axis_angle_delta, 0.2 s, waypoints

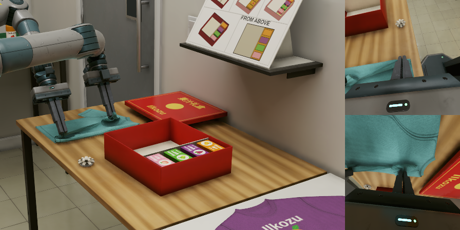R 667 6 54, 0 -51 -86, 100 0 0, 4. L 453 -41 44, 0 -64 -77, -100 0 0, 3. Base. Camera -193 -1679 714, 53 78 -33, 83 -55 2

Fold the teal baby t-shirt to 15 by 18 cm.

right position: 0.1 -1.4 1.1; rotation: -1.00 0.04 0.00 2.9; gripper: 0.4
left position: 0.0 -0.6 0.6; rotation: -1.00 0.04 0.00 2.9; gripper: 0.4
base: 0.0 0.0 0.0
